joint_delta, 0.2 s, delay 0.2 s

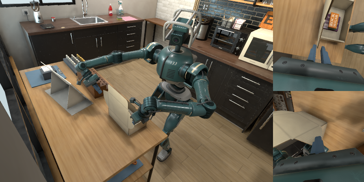R joints 87 19 -76 30 116 -105 -13, 581 -163 184, -32 55 -77, 38 -67 -64, 0. L joints 89 45 -80 79 107 -85 -55, 545 205 191, 1 -40 -92, -100 -2 0, 16. Torso joints 367. Base. Camera 963 671 875, -52 -61 -60, -79 61 7

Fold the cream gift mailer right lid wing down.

R503479498474495488478501 L490497499503494513504484 B500500500
